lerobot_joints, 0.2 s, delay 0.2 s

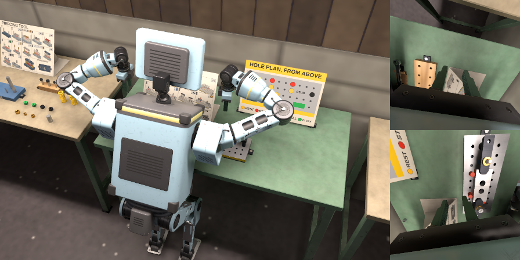R joints 141 58 -83 129 116 -100 153, 367 -231 181, -1 5 -100, -98 -19 0, 34. L joints 138 74 -83 127 -71 106 -34, 375 336 166, 0 0 -100, 100 -1 0, 36. Torso joints 350. Base. Camera -962 -574 1468, 64 25 -73, 33 -94 -4
{"right_j1.pos": 141.1, "right_j2.pos": 58.3, "right_j3.pos": -82.5, "right_j4.pos": 128.9, "right_j5.pos": 115.5, "right_j6.pos": -99.5, "right_j7.pos": 153.4, "right_grip.pos": 31, "left_j1.pos": 138.3, "left_j2.pos": 73.9, "left_j3.pos": -82.5, "left_j4.pos": 127.0, "left_j5.pos": -71.0, "left_j6.pos": 105.8, "left_j7.pos": -34.4, "left_grip.pos": 33, "t1.pos": 349.9, "forward.pos": 0.0, "left.pos": 0.0, "turn_left.pos": 0.0}

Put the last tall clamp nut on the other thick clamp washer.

{"right_j1.pos": 141.2, "right_j2.pos": 56.1, "right_j3.pos": -81.9, "right_j4.pos": 121.6, "right_j5.pos": 114.9, "right_j6.pos": -101.5, "right_j7.pos": 149.6, "right_grip.pos": 31, "left_j1.pos": 138.3, "left_j2.pos": 73.9, "left_j3.pos": -82.5, "left_j4.pos": 127.0, "left_j5.pos": -71.0, "left_j6.pos": 105.8, "left_j7.pos": -34.4, "left_grip.pos": 33, "t1.pos": 349.9, "forward.pos": 0.1, "left.pos": 0.2, "turn_left.pos": 0.0}
